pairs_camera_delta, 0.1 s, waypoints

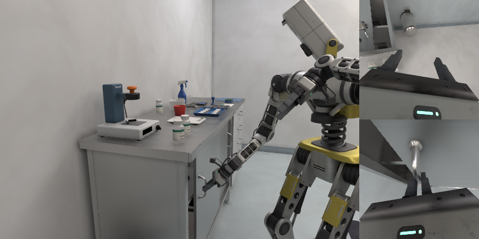R 134 362 1298, -69 68 25, 13 -23 96, 12. L 336 -22 821, -69 72 8, -33 -22 -92, 83. Camera 1257, -2 -98 -21

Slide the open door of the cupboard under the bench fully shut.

R: position x=-12 y=+8 z=-31 rotation rx=+0.5 ry=+2.2 rz=+0.3 grip=-12 | L: position x=+0 y=+0 z=+1 rotation rx=+0.1 ry=+0.1 rz=-0.4
